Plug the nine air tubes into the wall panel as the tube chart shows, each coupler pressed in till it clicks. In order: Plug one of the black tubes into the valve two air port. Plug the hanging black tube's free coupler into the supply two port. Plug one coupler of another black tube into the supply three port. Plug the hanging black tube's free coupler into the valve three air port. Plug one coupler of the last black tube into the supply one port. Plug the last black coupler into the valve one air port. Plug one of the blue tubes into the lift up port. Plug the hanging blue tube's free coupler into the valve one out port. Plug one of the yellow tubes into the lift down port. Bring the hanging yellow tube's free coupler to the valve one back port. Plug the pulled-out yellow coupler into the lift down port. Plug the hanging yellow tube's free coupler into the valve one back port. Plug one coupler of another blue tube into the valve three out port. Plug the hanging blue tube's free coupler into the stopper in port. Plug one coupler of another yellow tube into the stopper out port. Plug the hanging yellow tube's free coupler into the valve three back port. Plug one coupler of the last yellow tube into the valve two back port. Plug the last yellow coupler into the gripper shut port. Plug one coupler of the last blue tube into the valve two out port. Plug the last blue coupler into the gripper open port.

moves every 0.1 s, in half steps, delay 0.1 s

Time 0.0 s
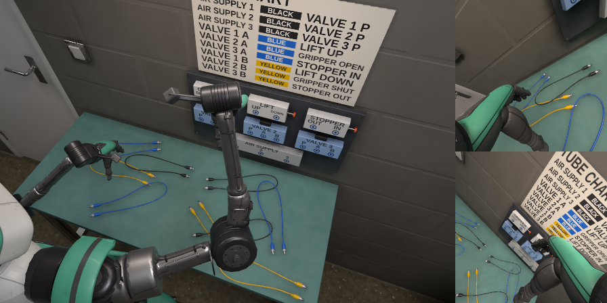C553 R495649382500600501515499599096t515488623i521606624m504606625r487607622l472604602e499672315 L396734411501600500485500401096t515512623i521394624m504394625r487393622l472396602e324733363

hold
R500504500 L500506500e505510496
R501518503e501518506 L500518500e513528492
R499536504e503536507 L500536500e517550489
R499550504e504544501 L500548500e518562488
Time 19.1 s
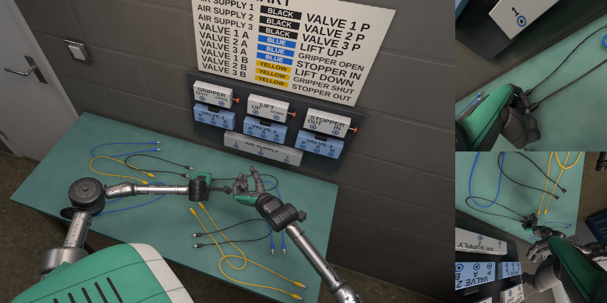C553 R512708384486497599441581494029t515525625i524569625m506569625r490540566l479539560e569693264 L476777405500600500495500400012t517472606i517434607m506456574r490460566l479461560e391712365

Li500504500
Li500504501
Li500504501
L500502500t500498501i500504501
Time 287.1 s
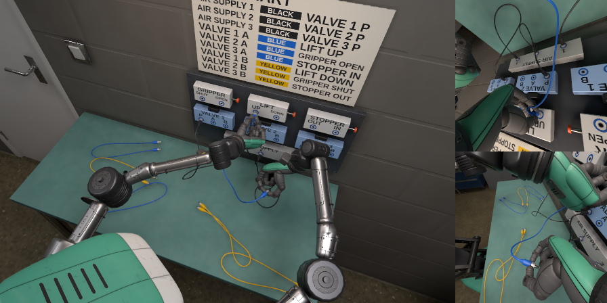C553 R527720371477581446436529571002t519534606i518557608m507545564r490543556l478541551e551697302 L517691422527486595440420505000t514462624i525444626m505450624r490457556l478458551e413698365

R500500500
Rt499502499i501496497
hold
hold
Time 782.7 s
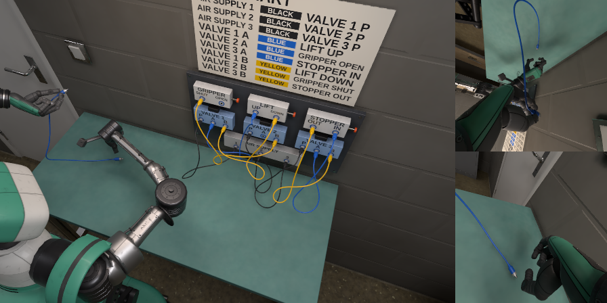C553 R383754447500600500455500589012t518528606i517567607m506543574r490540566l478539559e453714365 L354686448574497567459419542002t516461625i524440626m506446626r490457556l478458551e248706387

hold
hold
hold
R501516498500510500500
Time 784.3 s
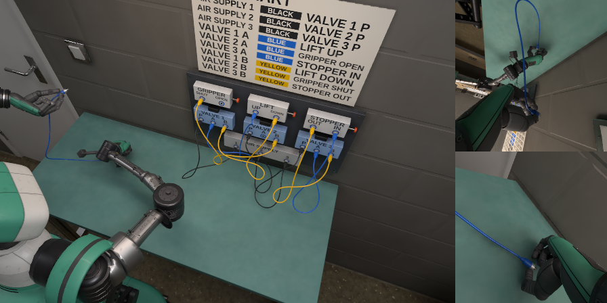C553 R383777446500600500493500600012t518528606i517566607m506543574r490540566l478539559e450723366 L354686448574497567459419542002t516461625i524440626m506446626r490457556l478458551e248706387

Ri500500501
Rt499500501
Ri500500502
Rt500502500i500499501
Rt500505500i500496501
hold
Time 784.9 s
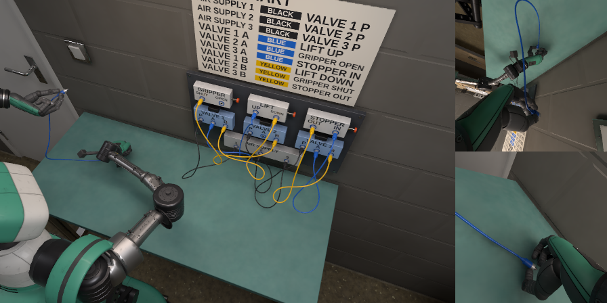C553 R383777446500600500493500600011t517528606i518566607m506543574r490540566l478539559e450723366 L354686448574497567459419542002t516461625i524440626m506446626r490457556l478458551e248706387

R499506497i500496501
Ri500496501
R499504497t500501500i500496501
Rt500502500i500496501
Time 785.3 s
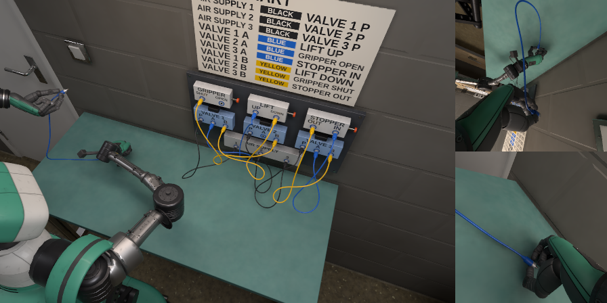C553 R383777446500600500493500600005t517533606i518562607m506543574r490540566l478539559e450723366 L354686448574497567459419542002t516461625i524440626m506446626r490457556l478458551e248706387

Rt500503500i500496501
Rt500499500i500499500
Rt501502498i501497498m500500499r500500499l501500499
Rt501506496i501494496m500500497r500500497l501500497
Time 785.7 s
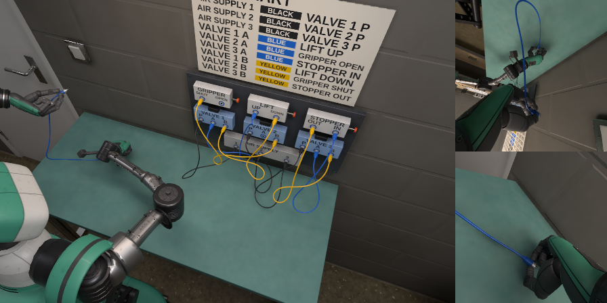C553 R383777446500600500493500600002t517534607i518559608m506543574r490540566l478539559e450723366 L354686448574497567459419542002t516461625i524440626m506446626r490457556l478458551e248706387

Rt501509495i501492496
Rt501507497i501493498m500500497r500500497l501500497
R499500497t501508497m500500497r500500497l500500498
R499496497i501493498m500500497l500500498
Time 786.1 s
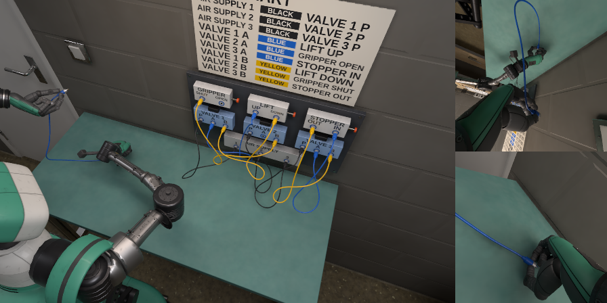C553 R383777446500600500493500600001t518535605i519558606m506543571r490540563l479539556e450723366 L354686448574497567459419542002t516461625i524440626m506446626r490457556l478458551e248706387

R501490498m500500497r500500497l500500498
R500476500t501509496i502492496m500500497l500501498
R500458500i502491496m500500497r500501497l500501498
R500438500e505466503
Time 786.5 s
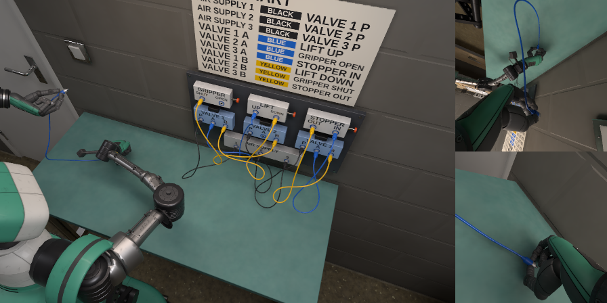C553 R383775446500600500493500600000t518535606i519558607m506543567r490540559l479540554e450722366 L354686448574497567459419542002t516461625i524440626m506446626r490457556l478458551e248706387

R508426495500498500500m500501497l500501498
R530430479496492499500r500501499
R552440465491486499500 L508502495500498500500
R562440457490482501500 L533510486500492500500e508494510
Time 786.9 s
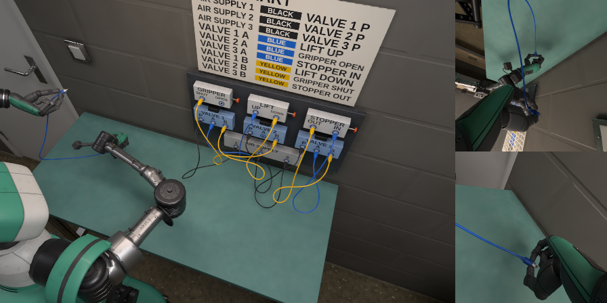C553 R386761444500600499490501600001t518535606i519557608m506544563r490541557l478541551e454716365 L354686448574497567459419542002t516461625i524440626m506446626r490457556l478458551e248706387

R564438453488480500500r499501499 L559518476499486502500
R567436453488480500500 L577524469499480502500
R566438454487480501500 L587528466499476502500
R566438454487480501500 L591528464499476502500
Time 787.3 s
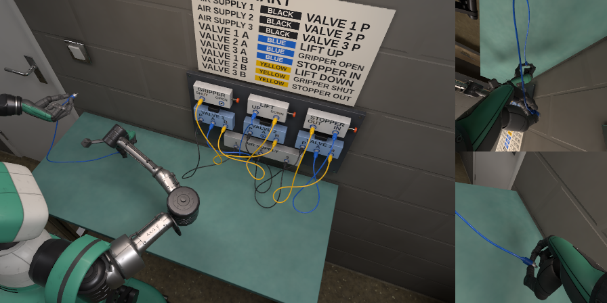C553 R399748434501600492477508597001t518535606i519557608m506544563r490542556l478541551e465710355 L364690445567498574455419538002t516461625i524440626m506447625r490457556l478458551e253705393

R566438454488480500500e537474455 L589528463498478499500
R567438453488480500500 L590528461498478499500e588488562
R566436454488480500500 L589528463500476500500
R566434454488480500500 L592528462499476502500
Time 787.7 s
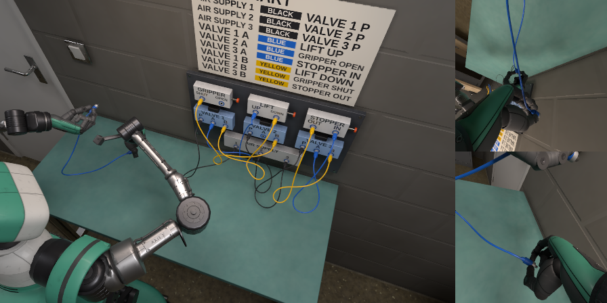C553 R413735424503599485463515592001t518535606i519557608m506544563r490542556l478541551e472706346 L383696437554499584450419531001t516460625i524440626m506447625r490457556l478458551e270705406

R564438453488480500500 L589530463499476502500t500487495i498509497
R566436454488480500500 L581526467499478502500
R566438454488480500500 L565522473500484500500
R566436454488482500500 L536512485500492500500
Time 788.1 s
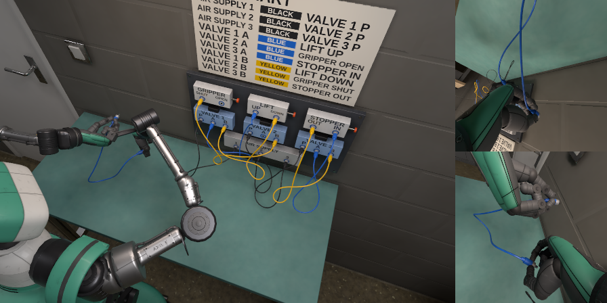C553 R427721414506597478451522584001t518535606i519557608m506544563r490542556l478541551e476702338 L400702430538500592446419522000t515460624i524440626m506449624r490457556l478458551e295701416

R563438455488482500500 L509504494
R555442460488482500500
R545452467489484498500
R526474481
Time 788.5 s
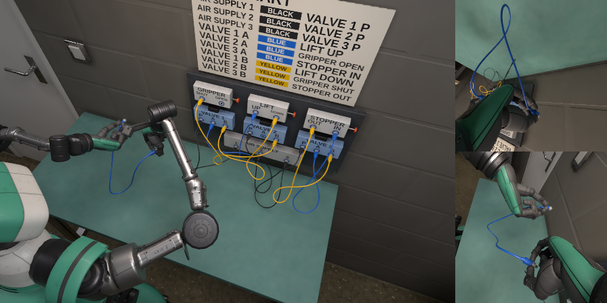C553 R440708404509596472440527575001t518535606i519557608m506544563r490542556l478541551e478698334 L405703428535500594445419520000t515460624i524440626m506449624r490457556l478458551e302701416

R510492495497498501500
hold
hold
R498500499
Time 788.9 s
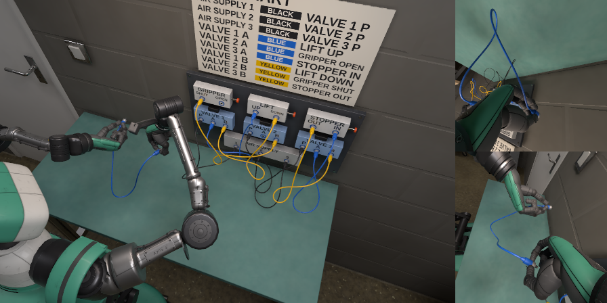C553 R444705401510595470437529572001t518535606i519557608m506544563r490542556l478541551e478697334 L405704428535500594445419520000t515460624i524440626m506449624r490457556l478458551e302701416

hold
hold
hold
B500497500
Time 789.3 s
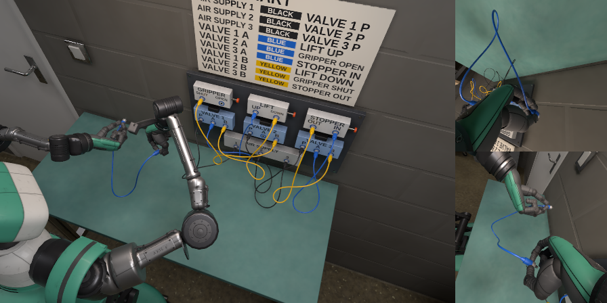C553 R444705401510595470437529572001t518535606i519557608m506544563r490542556l478541551e478697334 L405704428535500594445419520000t515460624i524440626m506449624r490457556l478458551e302701416

B499492500
B498485500
B497479500
L505498496500498500500 B496473500
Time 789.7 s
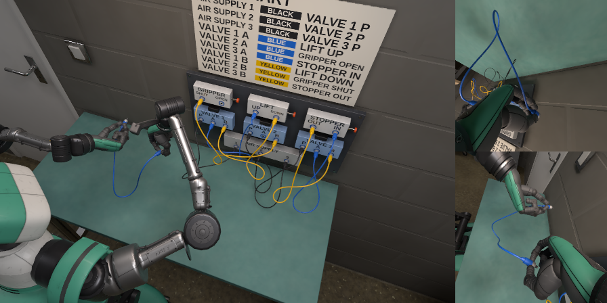C553 R446705400511595470437530572001t518535606i519557608m506544563r490542556l478541551e481697333 L407704427535500594445419520000t515460624i524440626m506449624r490457556l478458551e305701415

B495467500
Rt503509496i501491495m500501500r500501500 B494462501
B493457501
B493453500
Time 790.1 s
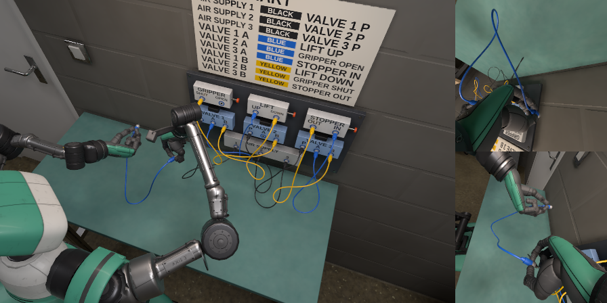C553 R458705394510595470437530572001t518535606i519557608m506545563r490542556l478541551e493697326 L419704421534500594445419520000t515460624i524440626m506449624r490457556l478458551e317701408

B493449500
B492446501
B492444501
B492443500
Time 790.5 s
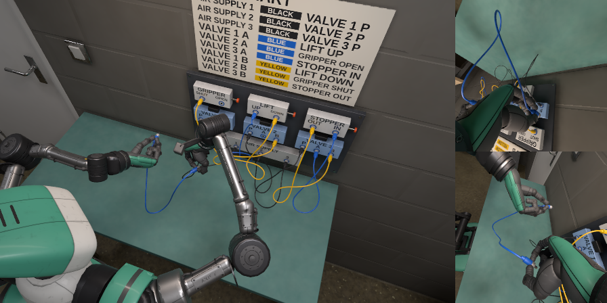C553 R478705383510595470437530572001t519535606i519557608m506545563r490543556l478541551e512697316 L438704410534500594445419520000t515460624i524440626m506449624r490457556l478458551e336701398

B491441500
B491440501
B491441501
Rt500509496 B491442500
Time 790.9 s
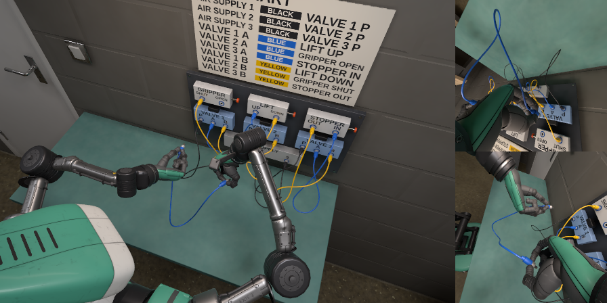C553 R500705371510595470437530572001t519535606i519557608m506545563r490543556l478541551e534697304 L460703398534500594445419520000t515460624i524440626m506449624r490457556l478458551e358701386

B492444500
B493447500
B493450500
B493453501
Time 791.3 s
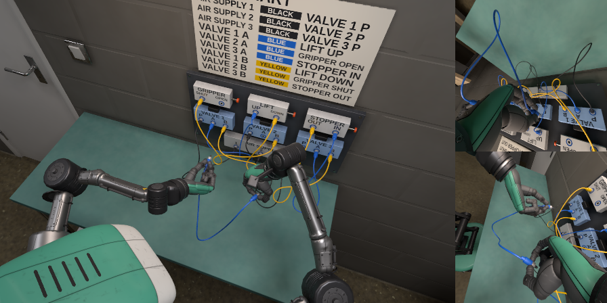C553 R521705360510595470437529572001t519535606i519557608m506545563r490543556l478541551e555697293 L482703386534500594445419520000t515460624i524440626m506449624r490457556l478458551e380701374

B493457501
B494462500
B495467500
B496473500
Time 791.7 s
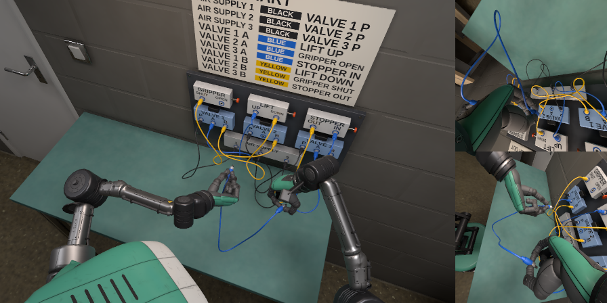C553 R538705350510595470437529572001t519535606i519557608m506545563r490543556l478541551e572697284 L499703377534500594445419520000t515460624i524440626m506449624r490457556l478458551e396701365

B497479500
B498485500
B499491500
hold
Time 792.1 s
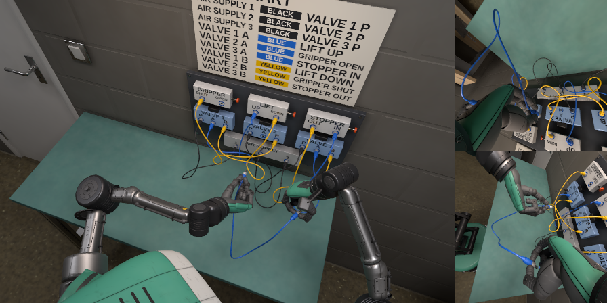C553 R546705346510595470437529572001t519535606i519557608m506545563r490543556l478541551e580697279 L507703373534500594445419520000t515460624i524440626m506449624r490457556l478458551e404701360

hold
hold
hold
hold
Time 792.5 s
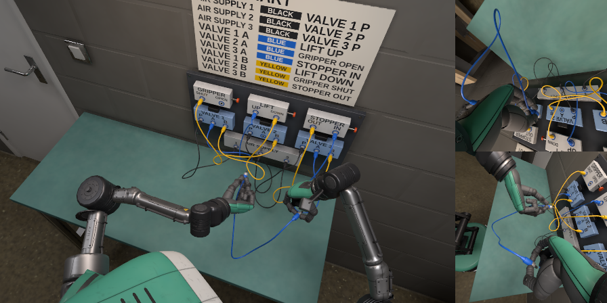C553 R546705346510595470437530572001t519535606i519557608m506545563r490543556l478541551e581697279 L507704373534500594445419520000t515460624i524440626m506449624r490457556l478458551e405701360

hold
hold
hold
hold
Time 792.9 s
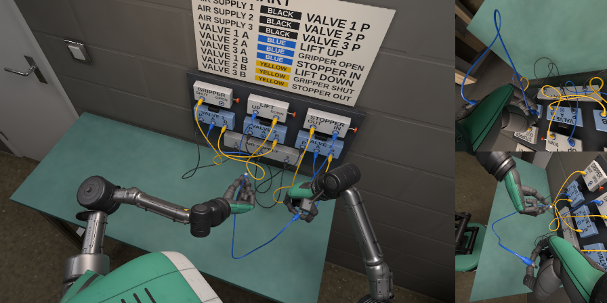C553 R547705346510595470437529572001t519535606i519557608m506545563r490543556l478541551e581697279 L508703373534500594445419520000t515460624i524440626m506449624r490457556l478458551e405701360

hold
hold
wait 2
L499502528
L498506558
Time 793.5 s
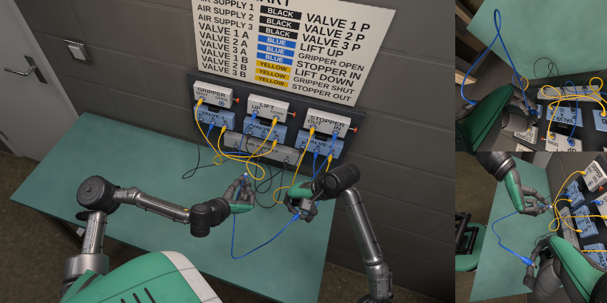C553 R547705346510595470437530572001t519535606i519557608m506545563r490543556l478541551e581697279 L508703373534500594445419520000t515460624i524440626m506449624r490457556l478458551e405701360

L497510584500502500500
L498510594
L503510598500502500500
L508510594
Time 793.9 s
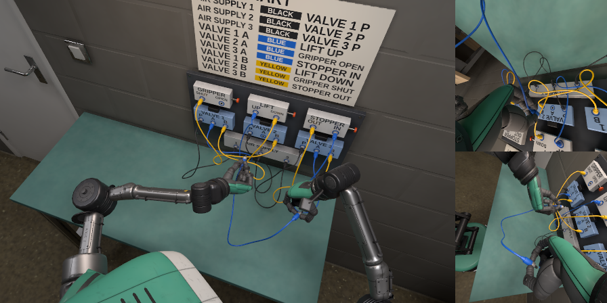C553 R547705346510595470437530572001t519535606i519557608m506545563r490543556l478541551e581697279 L507705389534500594445419520000t515460624i524440626m506449624r490457556l478458551e401704360

L515510584
L518508571
L518506557
L517506547
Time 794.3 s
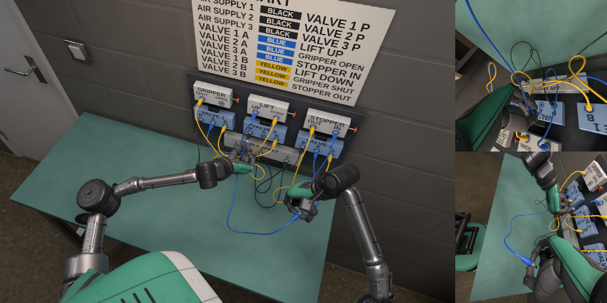C553 R547705346510595470437530572001t519535606i519557608m506545563r490543556l478541551e581697279 L511707409534500594445419520000t515460624i524440626m506449624r490457556l478458551e403706360

L520508532
L521514519
L526522505
L528530494
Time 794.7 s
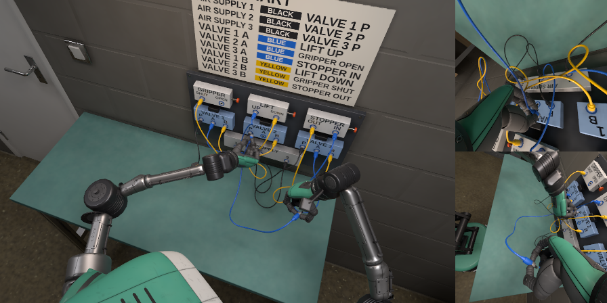C553 R547705346510595470437530572001t519535606i519557608m506545563r490543556l478541551e581697279 L515710415535500594445419520000t515460624i524440626m506449624r490457556l478458551e407707361

L528534487
Rt501508497i501491494 L526534486
L519526486e512504500
L512516489
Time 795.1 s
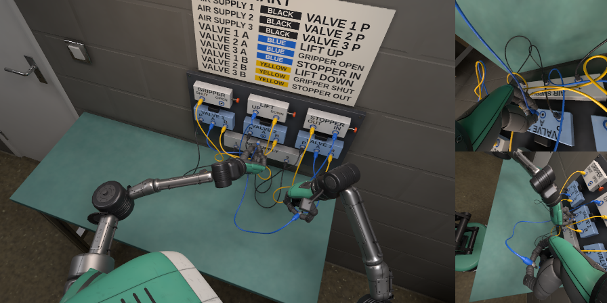C553 R547705346510595470437530572001t519535606i519557607m506545563r490543556l478541551e581697279 L521717413535500594445419521000t515460624i524440626m506449624r490457556l478458551e412710361

hold
hold
hold
hold
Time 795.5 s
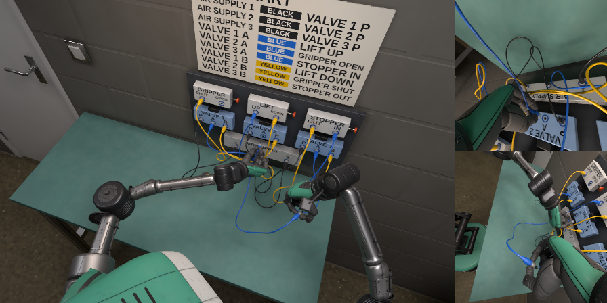C553 R547705346510595470437530572002t519534607i519557607m506545563r490543556l478541551e581698279 L522718412535500594445419520000t515460624i524440626m506449624r490457556l478458551e413710361

hold
hold
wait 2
L501498503499500502500
L505494522492496505500
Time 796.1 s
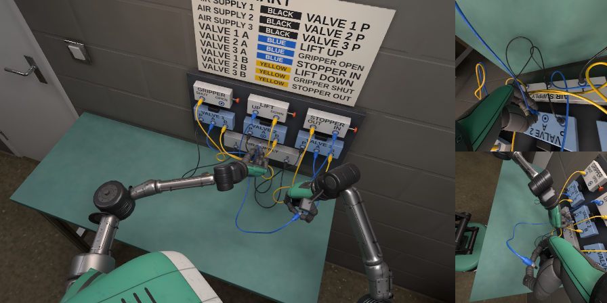C553 R547705346510595470437530572002t519534607i519557607m506545563r490543556l478541551e581698279 L522718412535500594445419521000t515460624i524440626m506449624r490457556l478458551e413710361

L508492539487492506500
L510494533489494502500
Rt501510495i502492496 L511498517
L509500508
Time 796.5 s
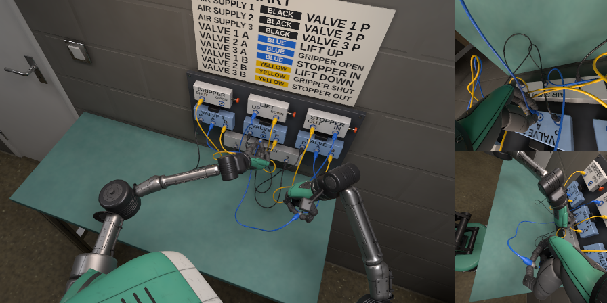C553 R547705346510595470437530572002t519534607i519557607m506545563r490543556l478541551e581698279 L523718418531507595446419524000t515460624i525440626m506449624r490457556l478458551e418708360

L507500507
L506500509
L505500510
hold
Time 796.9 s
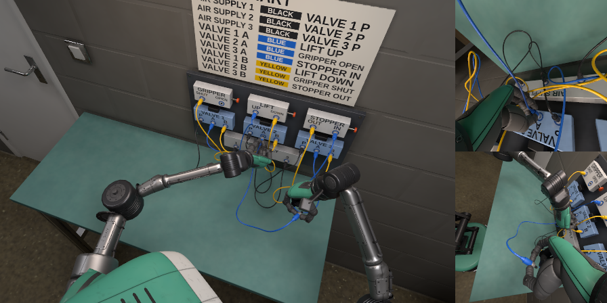C553 R547705346510595470437530572001t519535607i520557607m506545563r490543556l478541551e581698279 L525718420531508595446419524000t515459624i525440626m506450624r490457556l478458551e420708360

hold
L501500506
hold
hold
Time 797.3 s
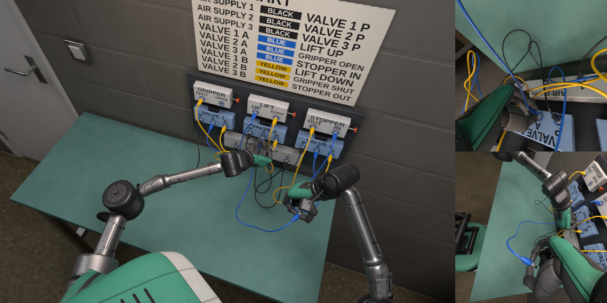C553 R546705346510595470437530572001t519535607i520557607m506545563r490543556l478541551e581698279 L525718420531508595446419524000t515459624i525440626m506450624r490457556l478458551e420708360

hold
hold
L499498502t501490496i498509497m500501499r500500501l500500501
L497498501t500498498i499505498m500496500r500501502l501502502
L497500498506502499500t500506500i499500499m500490501r500502505l501501505
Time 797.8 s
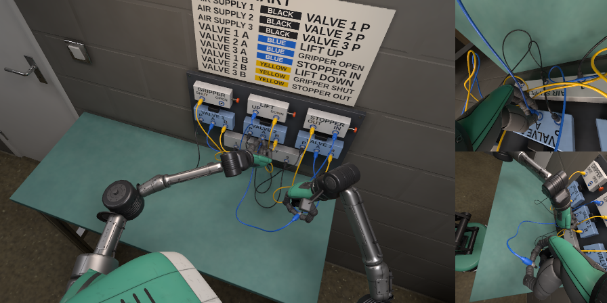C553 R547705346510595470437529572001t519535607i520557607m506545563r490543556l478541551e581698279 L525718420531508595446419524000t515459624i525439626m506450624r490457556l478458551e420708360

L496504495508504498500t500509501i499499499m500489502r500502508l501502504
L494504491509506497500t500509501i499499499m501489502l500501503
L493504488509506497500t500505501i499501499m501490503r500501505l500500502
Li498503499m501491502r500500502l500500502
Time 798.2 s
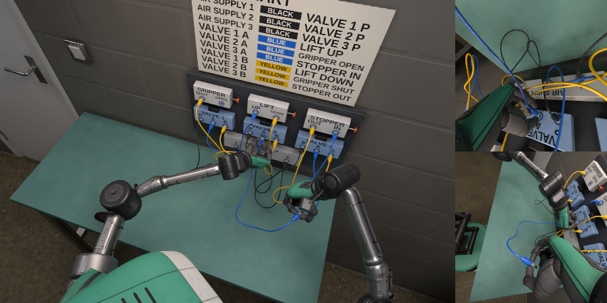C553 R547705346510595470437530572001t519535607i520557607m506545563r490543556l478541551e581698279 L524718419534503594445419522013t515467624i525435626m506442624r490459564l478460556e417709361

Li498505499m501492503
Li498506498m501493502r500500501l500500502
hold
Li501500500l501500501
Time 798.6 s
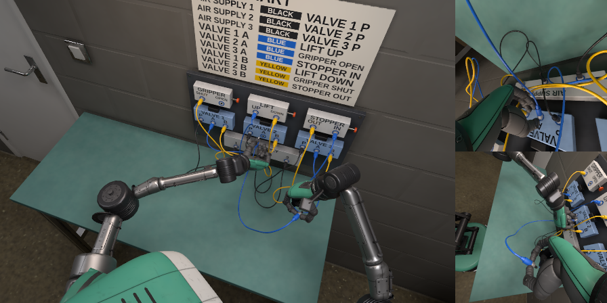C553 R547705346510595470437530572001t519535607i520557607m506545563r490543556l478541551e581698279 L524718418535500594445419521018t515469625i523438625m507434626r490459566l478460558e416710361

Lm500499500
Lt500494500i501501501m500505500l501501501
Lt500493499i500503500m500507499
Lt500493499i500504500m500507499
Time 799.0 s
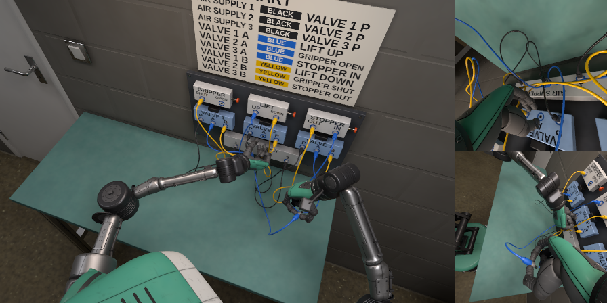C553 R547705346510595470437530572001t519535607i520557607m506545563r490543556l478541551e581698279 L524718418535500594445419521018t515469625i524439625m507434626r490460566l479460559e416710361

Lt500494499i500505500m499507499
Lt500496500i500504500m499505500
Li500505500m500505500
Lt500497500i500505500m500505500
